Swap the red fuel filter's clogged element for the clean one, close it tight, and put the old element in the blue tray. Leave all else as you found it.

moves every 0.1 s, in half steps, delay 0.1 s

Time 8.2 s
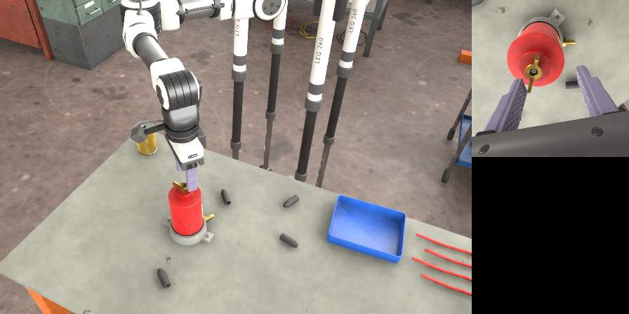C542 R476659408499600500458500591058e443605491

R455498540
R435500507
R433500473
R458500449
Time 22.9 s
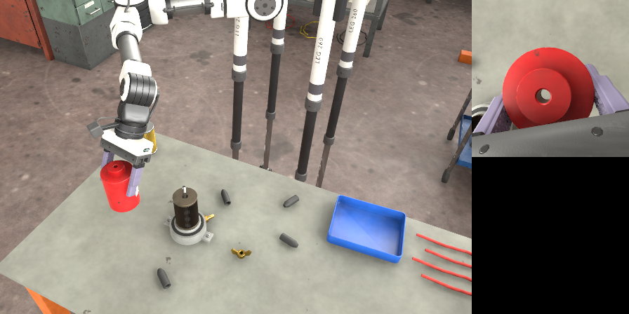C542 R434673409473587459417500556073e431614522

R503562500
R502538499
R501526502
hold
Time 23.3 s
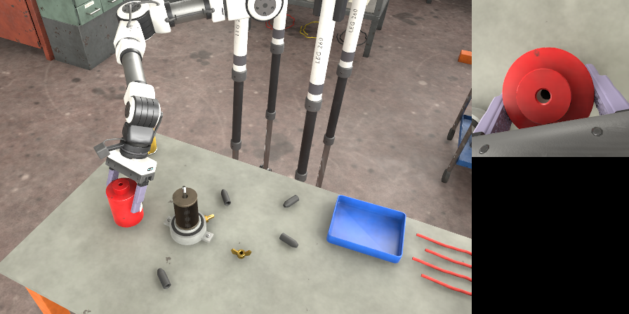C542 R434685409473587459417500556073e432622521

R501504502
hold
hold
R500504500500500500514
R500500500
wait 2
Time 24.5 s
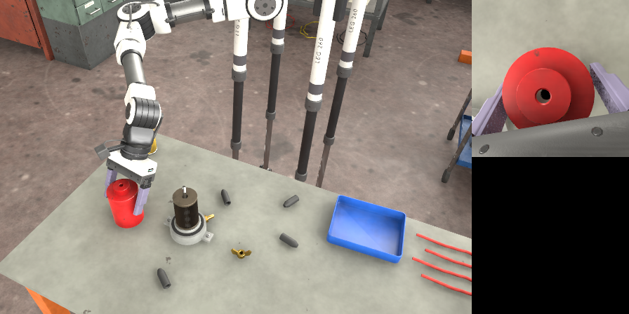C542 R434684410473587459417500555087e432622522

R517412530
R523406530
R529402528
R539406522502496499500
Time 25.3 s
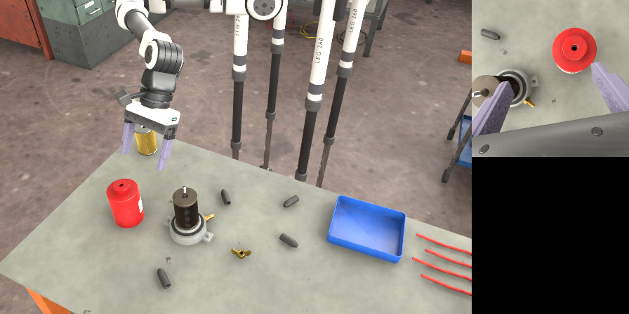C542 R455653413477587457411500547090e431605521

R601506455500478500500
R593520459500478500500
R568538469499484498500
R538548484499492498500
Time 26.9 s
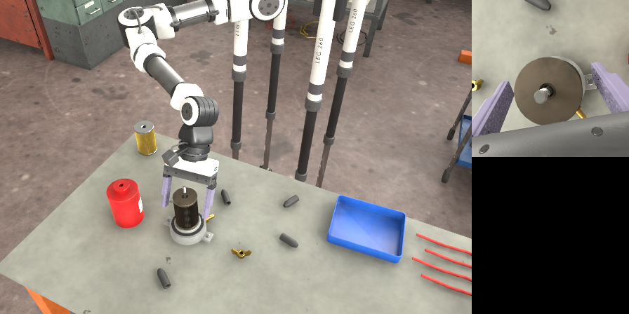C542 R473680399484587454405500532090e437619504

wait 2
R500500500500500500460
R500500500500500500460
R500500500500500500460
hold
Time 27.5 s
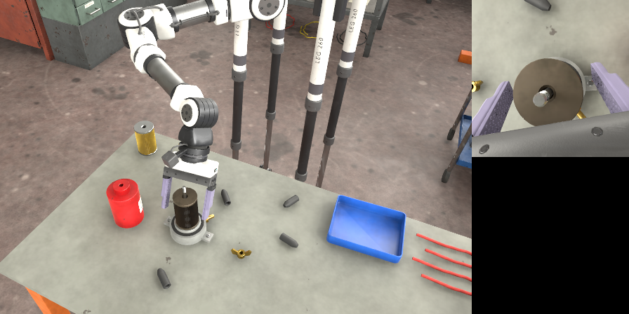C542 R473680399484587454405500532082e437619504

R500500500500500500460
R500500500500500500460
R500500500500500500490
R500500500500500500490
R500500500500500500490
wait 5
R500478500
R500456500
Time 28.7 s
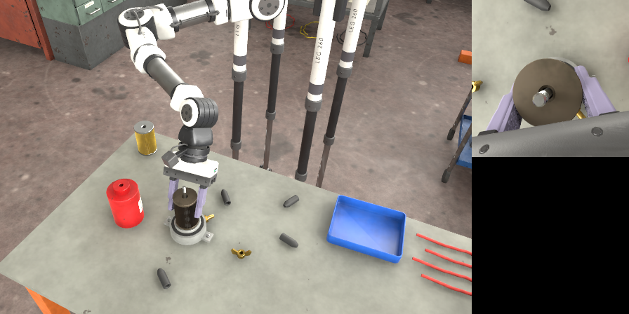C542 R473680399484587454405500532055e437619504

R500428500
R500410500
R500396503
R500396503
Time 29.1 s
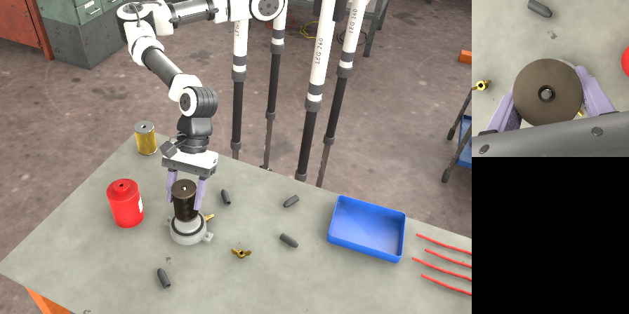C542 R473668399484588454405500532055e436612504

R500402503
R500408503
R500408503
R503408503
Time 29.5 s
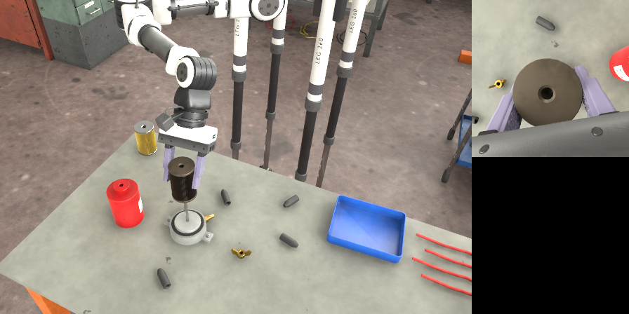C542 R473653399485587454405500532055e436606504

R524410504500496500500
R547442500503490500500
R578472497503484500500
R601496499504480499500
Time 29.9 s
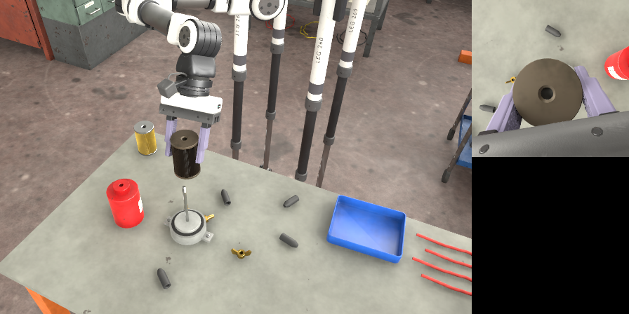C542 R478636399486587453404500529055e438597503

R616508502504478499500
R619514502503478500500
R616518502502478499500
R615518501502476499500
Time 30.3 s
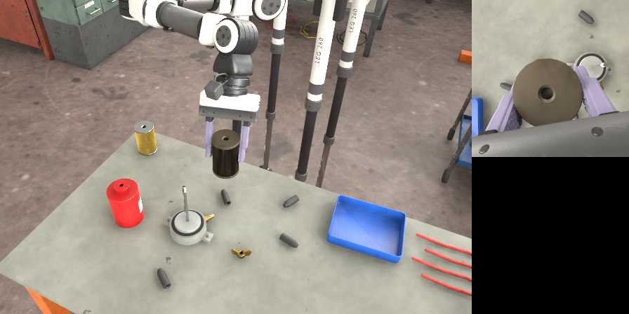C542 R503637399493588454401499513055e445595490

R615520501502476499500
R616518502502476499500
R616518502500478497500
R615516503499478498500
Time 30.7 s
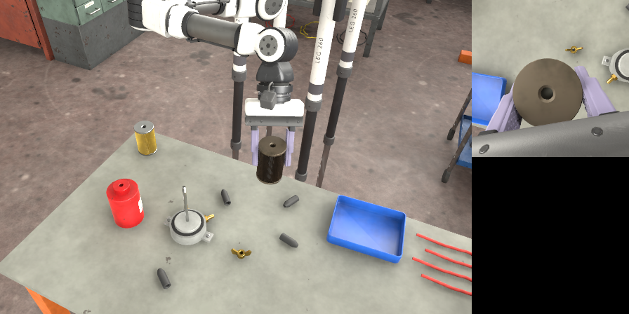C542 R524641399500589454400500498055e451596481

R613518502499476498500
R615518501499476498500
R615518501499478498500
R615522503497478500500
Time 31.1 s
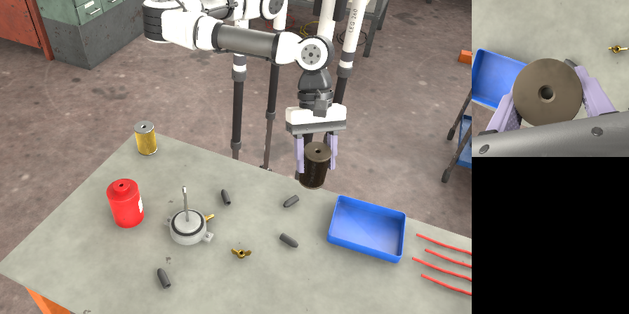C542 R547645399509589455402500482055e462598470

R612528503497478500500
R609536503497478500500
R601552502497480500500
R589566501496482498500
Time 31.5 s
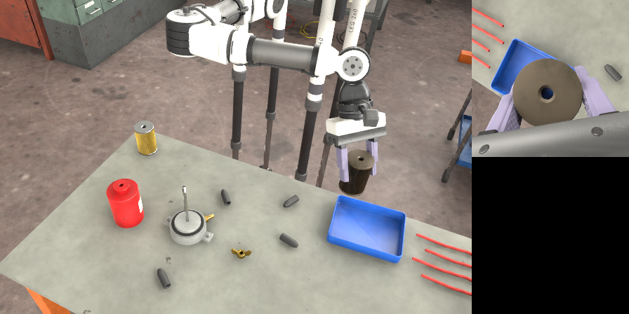C542 R573652400516588455406500465055e480602457

R561586501499488498500
R535596502499492498500
R514592501
R504574502
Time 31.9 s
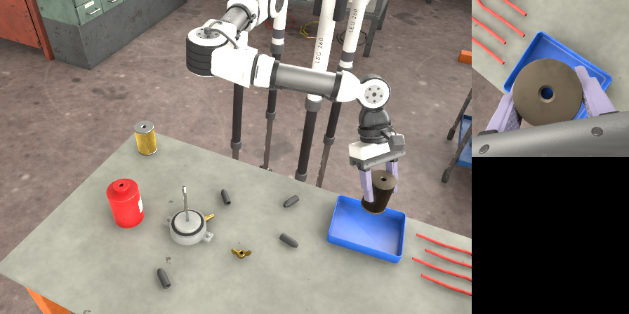C542 R584669400520587456409500458055e487612454

R498542501
hold
hold
hold
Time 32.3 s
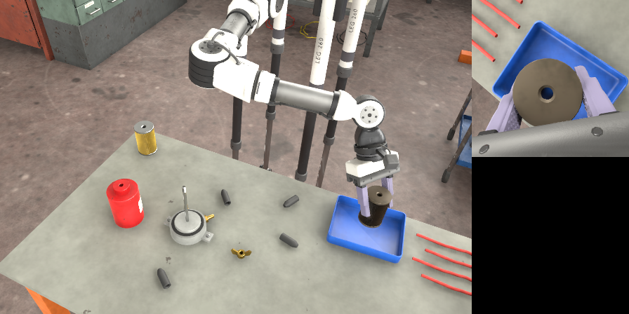C542 R585677400521587455409500458055e487615454

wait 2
R500524500
R500548500
R500554500
R500540500
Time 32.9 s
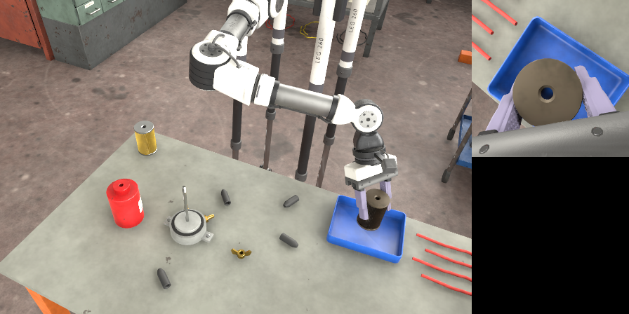C542 R584683400521587455409500458055e487619454

R500528500
R500520500
R500510500
R500508500
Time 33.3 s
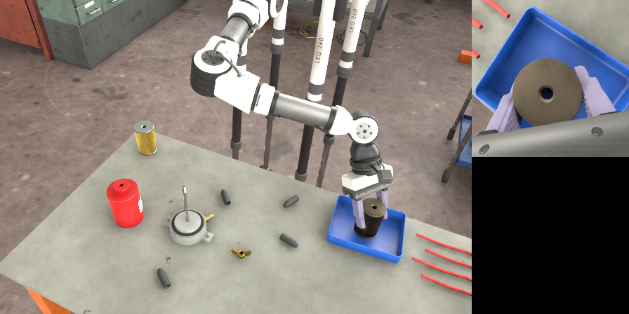C542 R584688400521587455409500458055e488621454

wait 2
R500504500502500499514
R500502500
R500500500
R500500500500500500500
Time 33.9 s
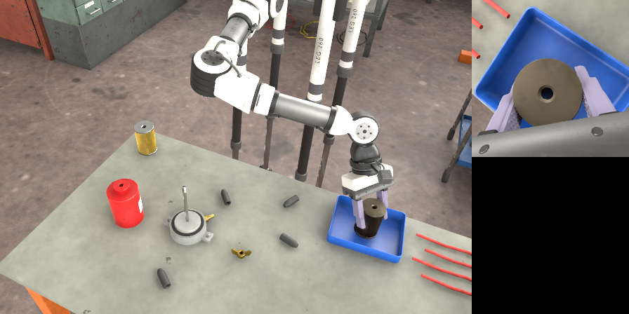C542 R584688400521587456409500458056e488621454

hold
hold
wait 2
R493470516500500500521
R484438531
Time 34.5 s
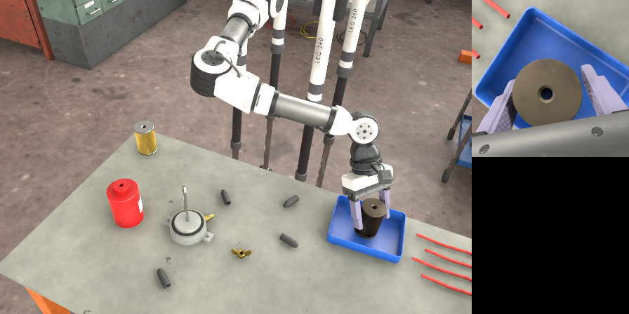C542 R584688400521587456409500458069e488621454

R473414543500502500500
R464410551503506500500
R441426557507516499500
R418448558512526498500
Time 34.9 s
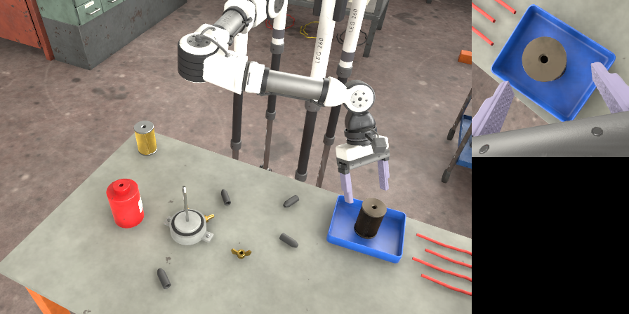C542 R576669411519588456407501462090e478611458

R404474554514534498500
R400492549514538498500
R399502545516540500500
R398506543514540501500
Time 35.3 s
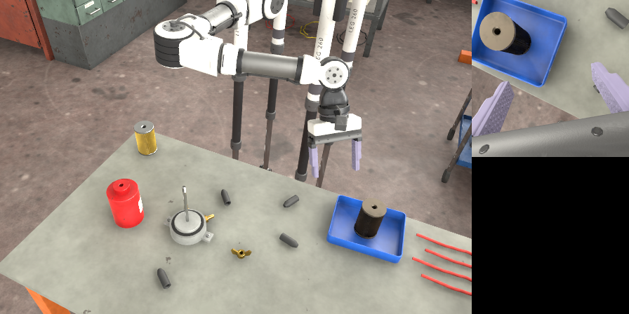C542 R559666420511591460402505483090e467609465

R398506543511540501500
R399506545511540501500
R401506543511540501500
R401506543510540502500
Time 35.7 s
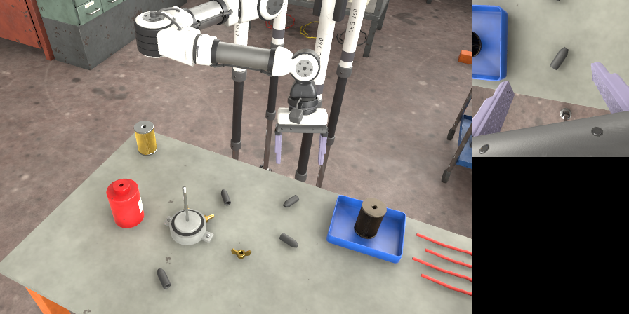C542 R539667429501594466401505512090e454609477

R401506543508540504500
R401504543507540505500
R401504543505540503500
R402504545504540505500
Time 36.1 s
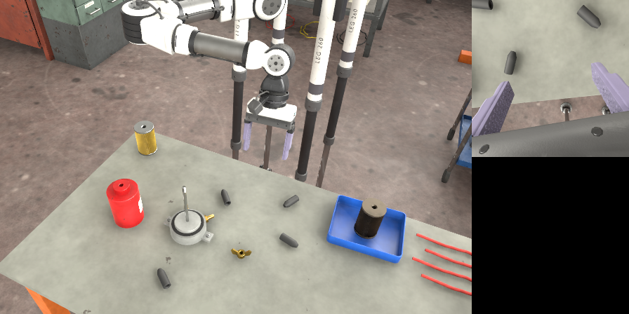C542 R516668439489596473409502542090e441608495

R401504543502540506500
R402504542502540506500
R401504543502540506500
R401504543501540507500
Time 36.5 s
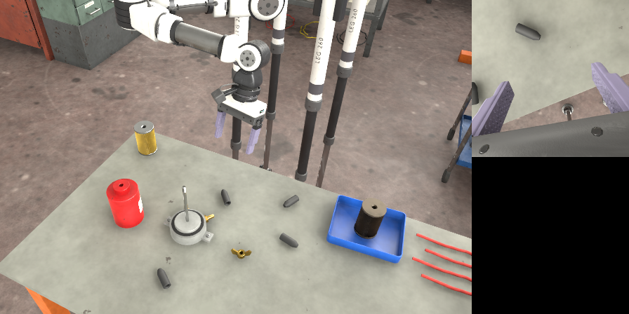C542 R498669447480595478423499563090e435607508

R401504543499540508500
R404504544498540510500
R401504543498540510500
R401502543495540509500
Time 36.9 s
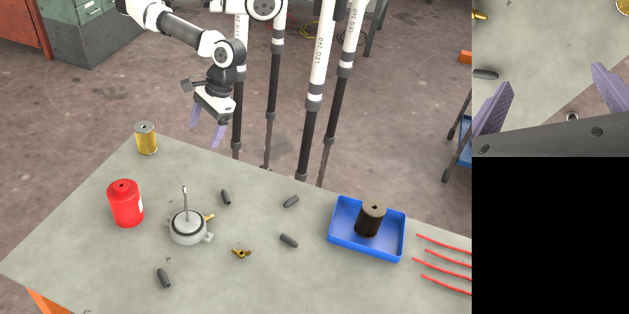C542 R475670457468594485447495585090e430605530

R401502543495540509500
R402502542493540511500
R402504542493538511500
R405504542492536512500
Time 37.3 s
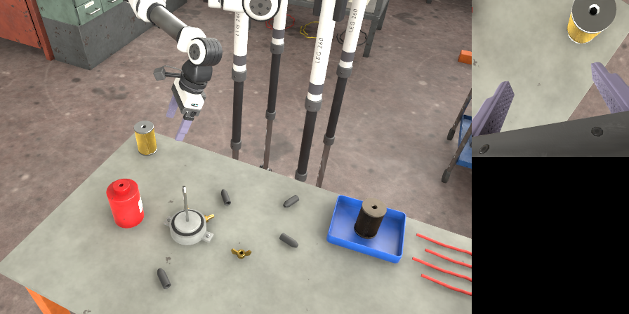C542 R458670465459591490469497595090e430604543

R417502538493532511500
R435500528495526509500
R463500515497514505500
hold
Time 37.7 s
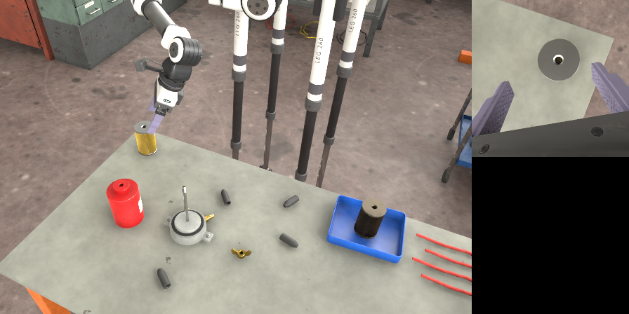C542 R441671473452587495490500600090e432603556

R498500501
hold
R498506501
R489528506
R479552512
